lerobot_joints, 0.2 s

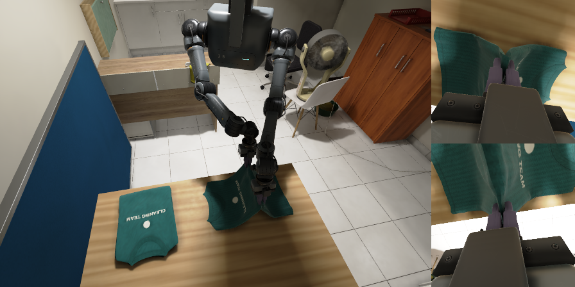R joints 49 -19 -46 45 -62 -69 84, 517 173 961, 20 9 -98, 42 -91 0, 8. L joints 45 1 -6 47 10 -80 19, 706 262 961, 21 10 -97, 42 -91 0, 9. Torso joints 557. Base. Camera 1181 156 1838, -65 -15 -75, -24 97 1
{"right_j1.pos": 48.5, "right_j2.pos": -19.3, "right_j3.pos": -46.3, "right_j4.pos": 45.0, "right_j5.pos": -61.6, "right_j6.pos": -69.0, "right_j7.pos": 84.5, "right_grip.pos": 8, "left_j1.pos": 45.0, "left_j2.pos": 0.9, "left_j3.pos": -5.7, "left_j4.pos": 47.2, "left_j5.pos": 9.7, "left_j6.pos": -80.3, "left_j7.pos": 19.2, "left_grip.pos": 10, "t1.pos": 556.9, "forward.pos": 0.0, "left.pos": 0.0, "turn_left.pos": 0.0}

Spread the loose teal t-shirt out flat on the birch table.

{"right_j1.pos": 48.5, "right_j2.pos": -19.2, "right_j3.pos": -47.3, "right_j4.pos": 44.4, "right_j5.pos": -60.2, "right_j6.pos": -68.1, "right_j7.pos": 83.6, "right_grip.pos": 5, "left_j1.pos": 45.1, "left_j2.pos": 0.8, "left_j3.pos": -5.7, "left_j4.pos": 46.2, "left_j5.pos": 9.7, "left_j6.pos": -79.4, "left_j7.pos": 19.3, "left_grip.pos": 6, "t1.pos": 583.0, "forward.pos": 0.0, "left.pos": -0.1, "turn_left.pos": 0.0}
